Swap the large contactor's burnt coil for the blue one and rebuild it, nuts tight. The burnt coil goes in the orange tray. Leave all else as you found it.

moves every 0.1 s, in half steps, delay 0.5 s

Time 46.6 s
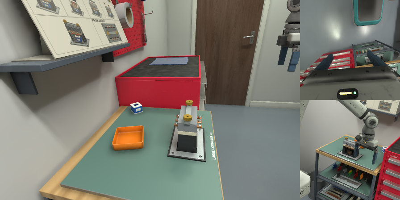C524 R634545411500600501463501407110e665441336

hold
B503500500
B509500501
B518500503
B528500505
B536500507
B543501510
B549501512
B553501511
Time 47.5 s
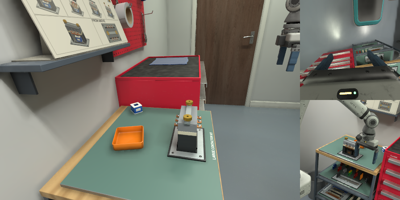C524 R632545412500600501463501407110e664441337

B554501511
B554501511
B552501511
B547501510
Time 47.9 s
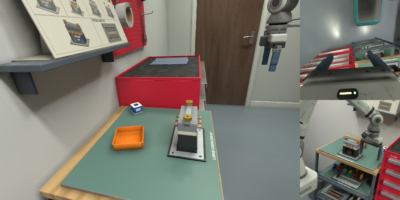C524 R617545417500600501463501407110e651441341

B541501508
B533502506
B525502504
B515502501
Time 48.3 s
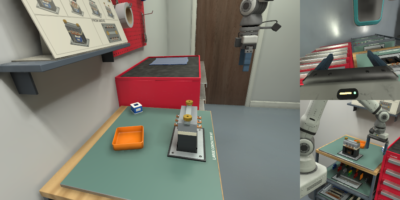C524 R595545423500600501466501406110e631441348

hold
hold
hold
hold
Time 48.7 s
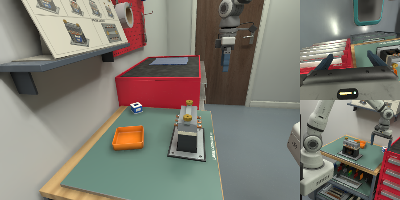C524 R578545427500600501468501405110e614441354

hold
hold
R494502494500512500460 B500500500
R484504484500526500460
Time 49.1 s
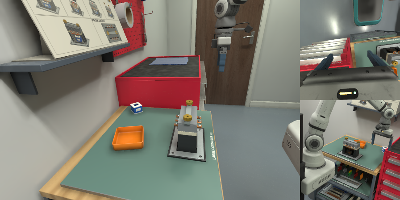C524 R576545428500600501468501405110e611441355

R470508468500552500460
R456510456500574500460
R444514444498596499460
R437514438498608499460
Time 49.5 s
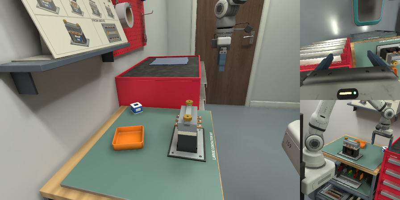C524 R575545428500600501468501405110e611441355

R434516434500614500460
R435516432500614500467
R435516432500616500500
R434516434500616500500
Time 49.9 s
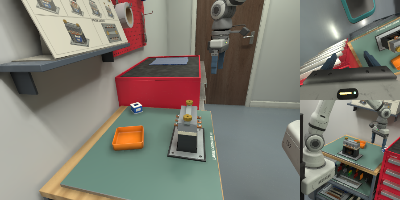C524 R569547421500600501434501425082e609440353

R434516434500616500500
R434516434500616500500
R433516436500614500500
R437516438502610501500
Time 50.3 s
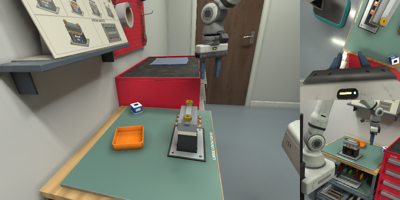C524 R556550408500600500400500493046e606440350

R446514445502596501500
R457512454499580502500
R469508470499556502500
R481506482499536502500
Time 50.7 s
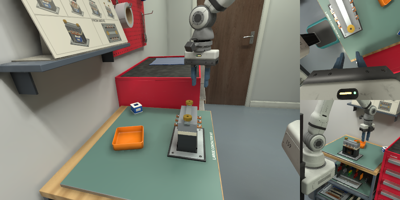C524 R542553395501600500425500566036e601441347

R492502491500516500500
R498500496
hold
hold
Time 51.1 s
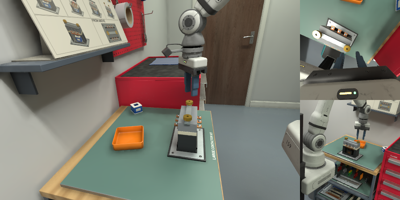C524 R532556384500600500477500597036e596442346

hold
R504506498
R505516496500502500500
R505528496
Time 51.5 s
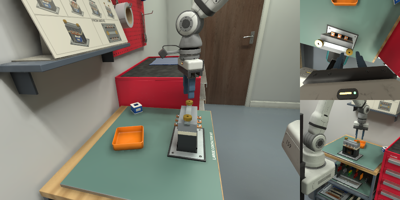C524 R530557382500600500488500599036e594442345

R501534498
R500530500
R500520500
R502510501
hold
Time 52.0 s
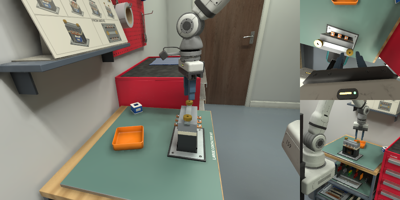C524 R531559382500600500489500599036e594442346

R501500498
hold
R500498500500500500477
hold
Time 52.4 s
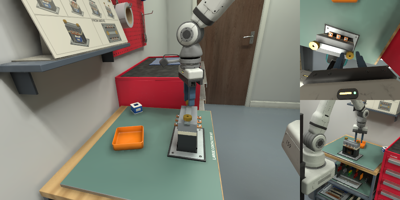C524 R531564382500600500489500599036e591444347

hold
hold
R500500500
hold
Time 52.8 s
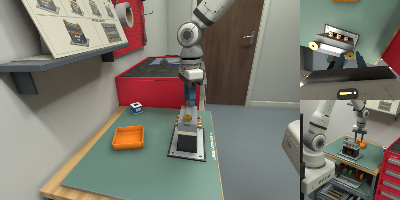C524 R531564382500600500489500599036e591444347

hold
hold
R500500500500456500500
R500500500499410502500
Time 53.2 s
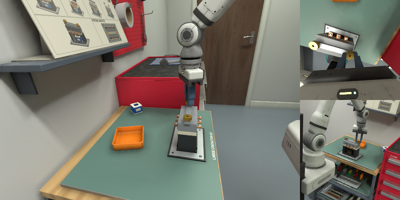C524 R531564382500600500489500599023e591444347

R500500500499384502500
R500500500499382502500
R500500500499382502500
R500500500499384502500
R500500500500384500500
R500500500500384500500
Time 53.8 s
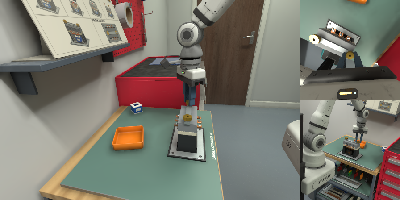C524 R531564382500600500462500592023e591444347

R500500500498382499500
R500500500498382499500
R500500500497382501500
R500500500499382502500
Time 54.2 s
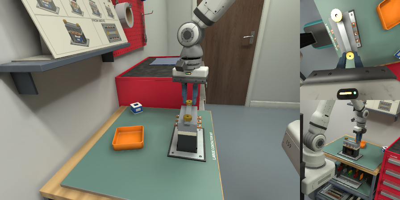C524 R531564382500600500407500537023e591443347

R500500500499384502500
R500500500499384502500
R500500500500382500500
R500500500499382502500
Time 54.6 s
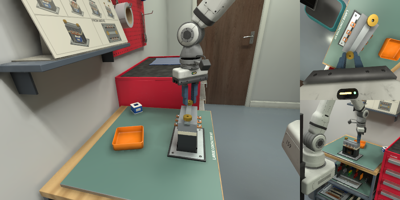C524 R531564382500600500409500458023e591444347

R500500500497384501500
R500500500498384499500
R500500500498382499500
R500500500498382499500
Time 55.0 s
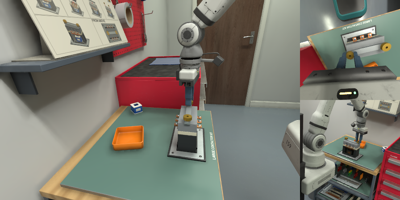C524 R531564382500600500467500406023e591443347

R500500500497382501500
R500500500497384501500
R500500500498384499500
R500500500500382500500
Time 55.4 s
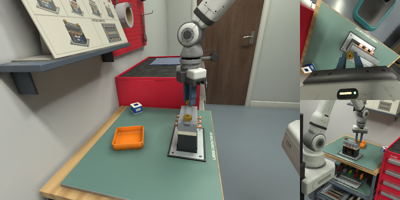C524 R531564382500600500545500411023e591443347

R500500500500382500500
R500500500500390500500
R500500500500428500500
R500500500500468500500
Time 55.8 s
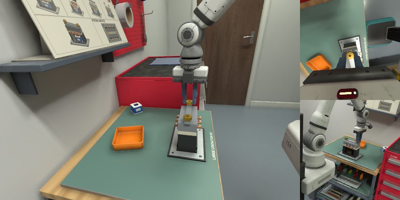C524 R531564382500600500595500470023e591443347

hold
hold
hold
R500500500500500500511
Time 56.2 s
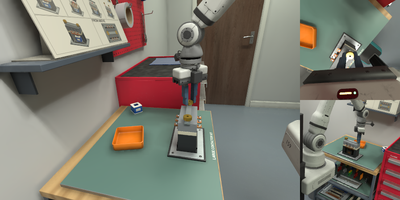C524 R531564382500600500588500547023e591443347

hold
hold
hold
R500500500500526500500
R500500500500570500500
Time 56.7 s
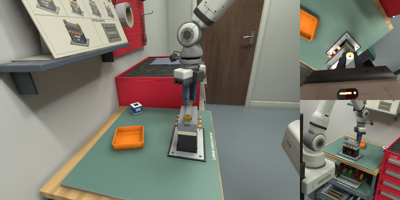C524 R531564382500600501581500559023e591443347

R500500500500606500500
R500500500500620500500
R500500500500622500500
R500500500500622500500
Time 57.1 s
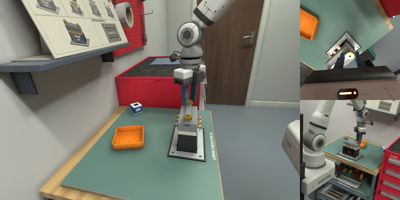C524 R531564382500600501581500558034e591443347

R500498500501598498500
R500498500501552498500
R500500500500516500500
hold
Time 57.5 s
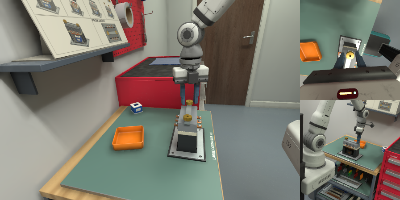C524 R531564382500600500600500492034e591444347

hold
hold
R500498500500546500500
R500498500500592500500
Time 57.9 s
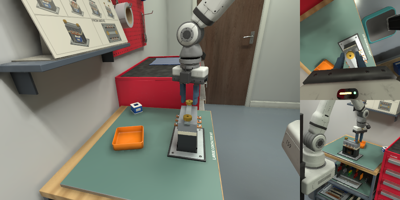C524 R531564382500600500581500441034e591444347

R500500500501620498500
R500500500501622498500
R500500500501622498500
R503500499500622500500
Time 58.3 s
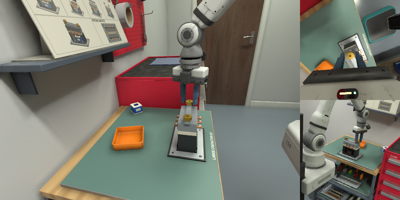C524 R531564382500600500580500440034e591444347

R503500499500622500500
R500500500500622500500
R499498502501622498500
R500500500501622498500
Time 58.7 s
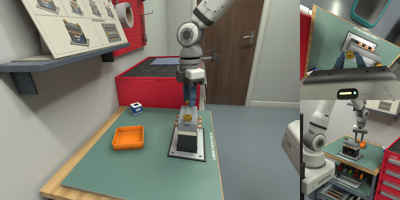C524 R531564382500600500512500401034e591444347

R500500500501622498500
R501500498500620500500
R500500500502620501500
R500500500502622501500
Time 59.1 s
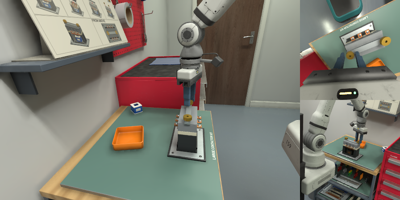C524 R531564382500600500435500424034e591443347

R500500500501622498500
R500498500500622500500
R500500500500622500500
R500500500500622500500
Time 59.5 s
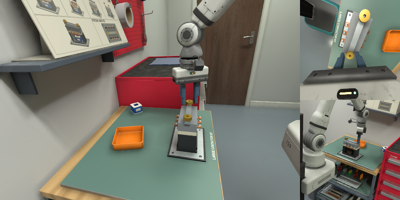C524 R531564382500600500400500497034e591444347

R500500500501622498500
R500500500501614498479
R501498498500576500500
R500500500500532500500
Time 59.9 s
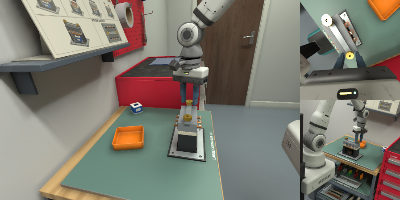C524 R531564382500600500431500572034e591444347

hold
R500500500
hold
R500500500500492500500
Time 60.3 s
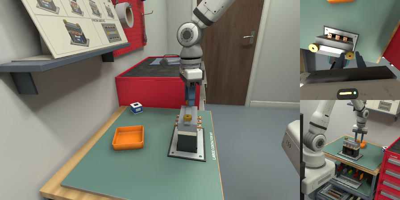C524 R531564382500600500504500600034e591444347

R500500500500454500500
R500500500500410500500
R500500500499384502500
R500500500499380502500
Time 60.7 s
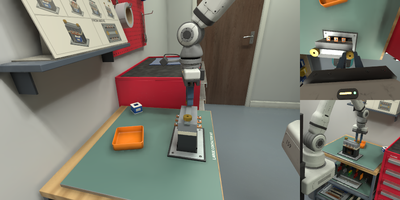C524 R531564382500600500510500599023e591444347

R500500500499378502500
R500500500499378502500
R500500500497378501500
R500500500498378499500
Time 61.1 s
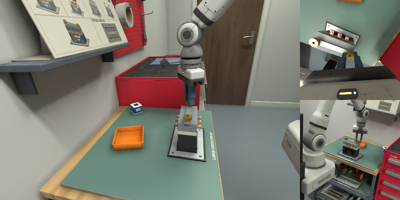C524 R531564382500600500471500596023e591444347

R500500500500378500500
R500500500500378500500
R500500500500378500500
R500500500499378502500
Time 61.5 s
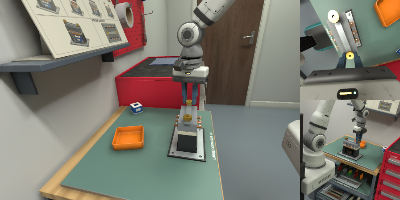C524 R531564382500600500410500543023e591443347

R500500500497378501500
R500500500497378501500
R502500501500378500500
R502500501499378502500
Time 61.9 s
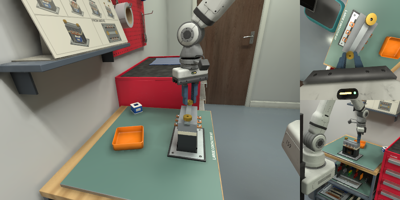C524 R531564382500600500408500461023e591443347

R502500501499378502500
R502500501499378502500
R502500501500378500500
R502500501500378500500
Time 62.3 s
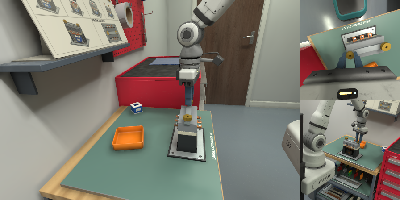C524 R531564382500600500467500406023e591444347

R502500501500378500500
R502500501498378499500
R502500501498378499500
R502500501498378499500
